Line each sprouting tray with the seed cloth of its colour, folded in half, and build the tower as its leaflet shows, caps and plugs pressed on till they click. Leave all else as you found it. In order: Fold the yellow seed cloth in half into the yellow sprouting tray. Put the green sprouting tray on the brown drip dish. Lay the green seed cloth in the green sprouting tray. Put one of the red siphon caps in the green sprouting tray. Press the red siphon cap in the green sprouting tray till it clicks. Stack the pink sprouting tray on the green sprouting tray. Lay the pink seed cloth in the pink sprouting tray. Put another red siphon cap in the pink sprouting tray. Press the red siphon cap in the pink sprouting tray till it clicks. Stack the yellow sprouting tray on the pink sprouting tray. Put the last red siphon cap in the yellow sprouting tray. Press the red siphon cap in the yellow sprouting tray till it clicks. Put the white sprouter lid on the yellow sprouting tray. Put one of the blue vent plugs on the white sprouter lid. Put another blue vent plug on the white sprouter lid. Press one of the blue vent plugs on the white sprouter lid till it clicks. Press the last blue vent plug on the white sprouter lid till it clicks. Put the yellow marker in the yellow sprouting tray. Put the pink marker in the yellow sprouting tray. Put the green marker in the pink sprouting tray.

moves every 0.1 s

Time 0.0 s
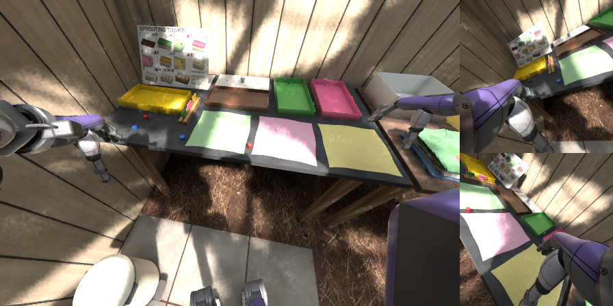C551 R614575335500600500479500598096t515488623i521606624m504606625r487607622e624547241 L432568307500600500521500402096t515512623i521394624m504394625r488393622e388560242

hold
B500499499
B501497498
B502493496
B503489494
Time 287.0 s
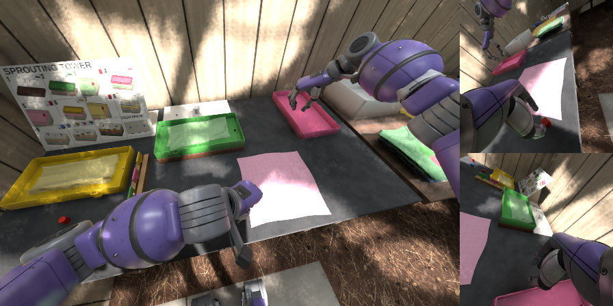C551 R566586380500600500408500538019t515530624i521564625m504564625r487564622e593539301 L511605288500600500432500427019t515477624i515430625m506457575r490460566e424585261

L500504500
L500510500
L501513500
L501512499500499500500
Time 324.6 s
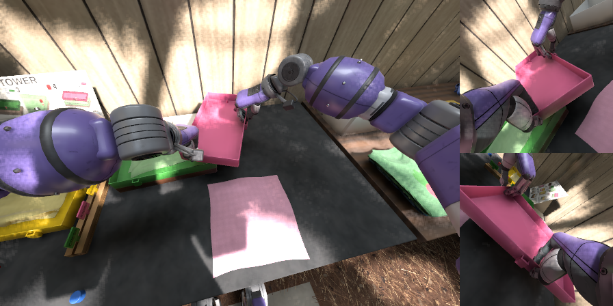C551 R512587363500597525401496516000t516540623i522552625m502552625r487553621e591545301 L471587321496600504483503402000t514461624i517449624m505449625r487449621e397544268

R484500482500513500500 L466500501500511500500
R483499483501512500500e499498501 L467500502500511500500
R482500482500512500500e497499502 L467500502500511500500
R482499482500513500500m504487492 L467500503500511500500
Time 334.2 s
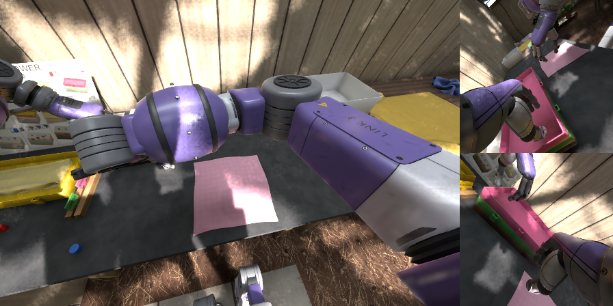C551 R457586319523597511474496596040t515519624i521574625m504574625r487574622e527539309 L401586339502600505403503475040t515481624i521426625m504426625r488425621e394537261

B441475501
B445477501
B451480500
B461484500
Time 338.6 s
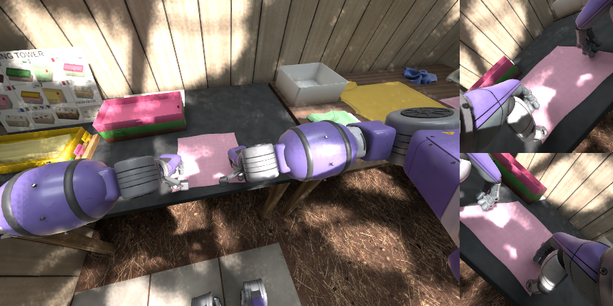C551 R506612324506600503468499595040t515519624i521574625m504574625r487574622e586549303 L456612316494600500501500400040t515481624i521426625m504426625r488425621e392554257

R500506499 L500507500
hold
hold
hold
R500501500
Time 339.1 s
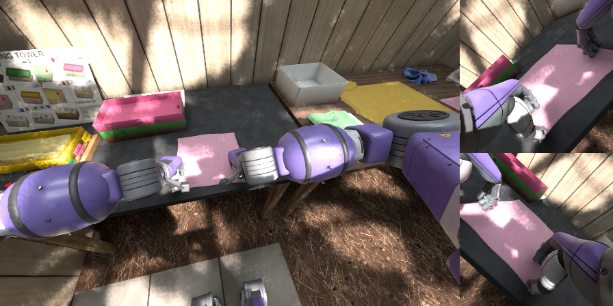C551 R506614324506600503468499595040t515519624i521574625m504574625r487574622e585550303 L456615316494600500501500400040t515481624i521426625m504426625r488425621e392555257

R500502500 L500501500
R500503500 L500503500
R500503500 L500504500
R500503500 L500503500
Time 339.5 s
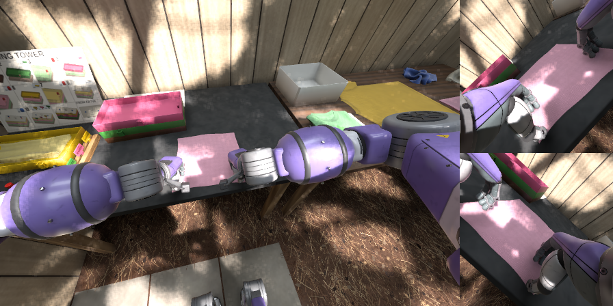C551 R506615324506600503468499595040t514519624i521574625m504574625r487574622e585551303 L456615317494600500501500400040t515481624i521426625m504426625r488425621e392556257

R500504500 L500504499
Rt501500501
hold
R501503500i501500500
R501503500t502500501 L499503500t500500501
R501503501500500500500
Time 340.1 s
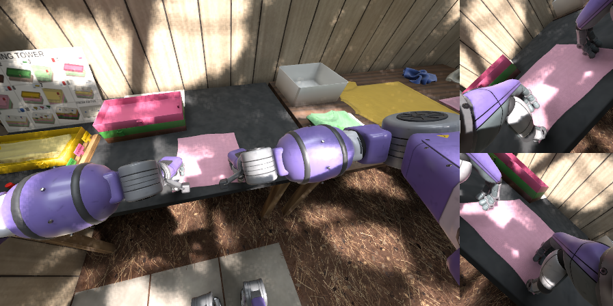C551 R506615324506600503468499595039t514520624i521574625m504574625r487574622e585551303 L456615317494600501501501400040t515481624i521426625m504426625r488425621e392556257

Rt502499500
Li501499500
R500503500
hold
R500503500500500500500t501505500i500495500m500496500r500494500 Lt500494500i500504500m500505500r500505500
R500503500499500500500
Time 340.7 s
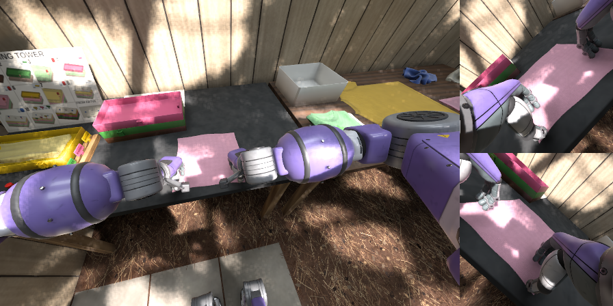C551 R506615324506600502468500595039t514519624i521573625m504574625r487573622e585550303 L456615317494600500501500400039t515481625i522426625m504426625r488426621e392555257

Rt501505500i500495500m500496500r500494500 Li499505500m500505500r500505500
R500503500499500499500t500505500i500494500m500496501r500494500 L499503500t500496499i500505500m500505500r500505500
Rt500505500i500494500m500496501r500494500 Lt500498499i500505500m500505500r500505500
Rt500505500i500493500m500495501r500494500 Li500505500m500505500r500505500
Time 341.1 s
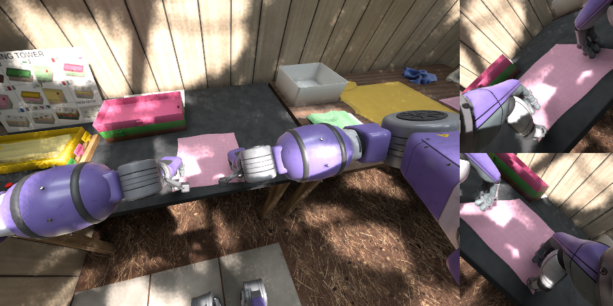C551 R506615324506600502468500595030t515524625i521570626m504568626r487565622e585550303 L456615317494600500501500400031t515478625i521430626m504433626r488433621e392555257

Rt500505500i500492500m500494500r500494500 Lt500499500i500506500m500506500r500505500
R501504498t500505500i500491499m500494499r500494500 Li500506500m500505500r500505500
Rt500505500i500490499m500493499r500494500 Li500507500m500506500r500505500
Rt500505500i499488499m500494500r500494500 L500504498i500502499m500506500r500505500
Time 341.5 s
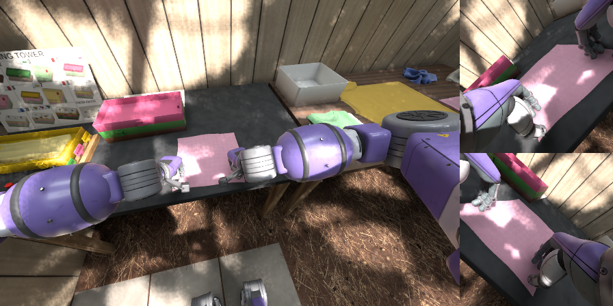C551 R505615325506600502468500595021t515529625i522569627m504562625r487559622e585550303 L456615317494600501501501400027t515478625i522433626m504439626r488438621e392556257

R501504497t500505500m500495500r500494500 Lm500506500r500505500
Rt500505500i499494498m500495500r500494499 Lm500506500r500505500
R502504497t500505500m500494500r501493499 Lm500506500r500505500
Rt500505500i500497498m500495500 Li499502500m500506500r500505500
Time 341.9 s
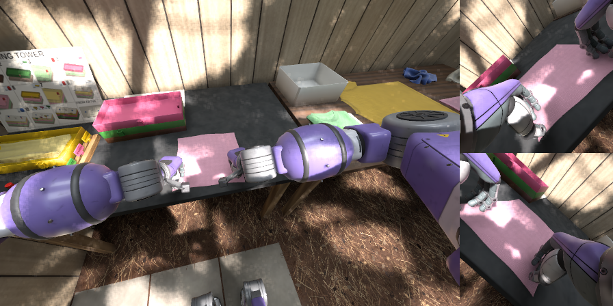C551 R506615324506600502468500595008t515536625i521565626m504554625r487550621e585550303 L456615317494600501501501400023t515477624i522432626m504447626r488445622e392556257

Rt500505500m500495500 Lm500506500r500505500
Rt500506499m500494499 Lt501494499i500503499m500501499r500500499
Rt500507499 Lt501489498i500507498m500502498r500499500
Rt500508499m500497500 Lt501485497i500509498m500502498r500499500
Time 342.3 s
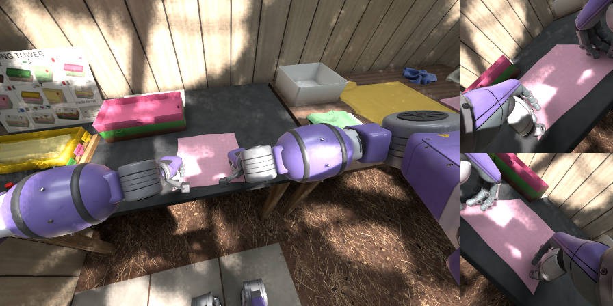C551 R506615324506600501468501595001t515540625i521564626m504548625r488547621e585550303 L456615317494600501501501400017t515473624i521432625m504451625r488448621e392556257

hold
R501504499 Li499508498
Rt500504498i500496499m501498499r500501500 Lt500497500i500507499m500502500r500501500
Rt500509496i500493498m501496498 Lt500498500i500506499r500502500
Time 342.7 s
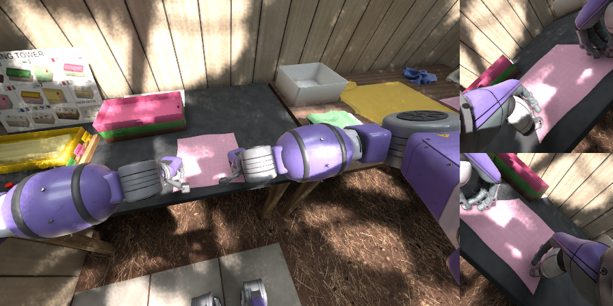C551 R506615324506600501468501595000t515542625i521564626m504548626r488547621e585550303 L456615317494600501501501400001t516462622i521438624m504454624r488448621e392556257

R500500500500500500500t501513495i500491498m501495498 L500500500500500500500t499503503i500496501m500500501r500505500
R500500500 Lt500502502i500496501
Rt500507497m500496498 Lt500500502
Lt500496501
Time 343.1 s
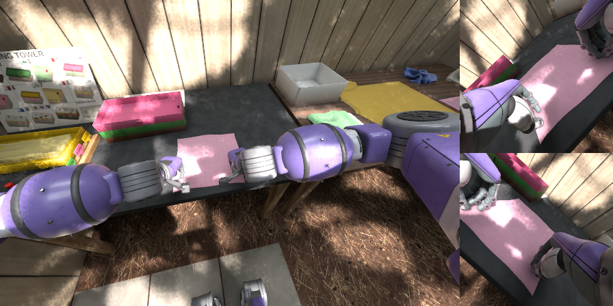C551 R506615324506600501468501595000t516548623i521559625m504546625r488548621e585550303 L456615317494600501501501400003t515463624i521437625m504454625r487453622e392556257

hold
R500500500 L500500501t500495500
R500497500 L500498501t500493499
R500495500 L500495501t500492499
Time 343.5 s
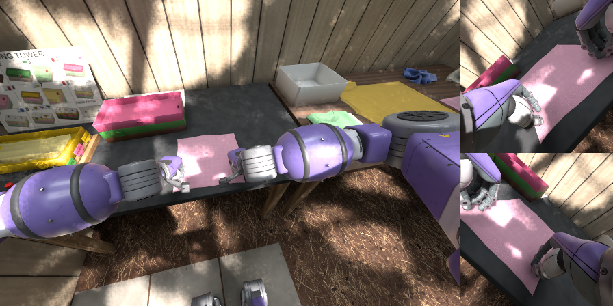C551 R506615324506600501468501595000t516548622i521559625m504545625r488548621e585550303 L456615317494600501501501400001t515460625i521435626m504453625r488453621e392556257

R500496500
Lt500497499i500502499r500497500
Lt500494498i500505499m501504499
Rt499502499i499499499m500503499r500503500 L500500500t501490496i500507499m501501498r500497500
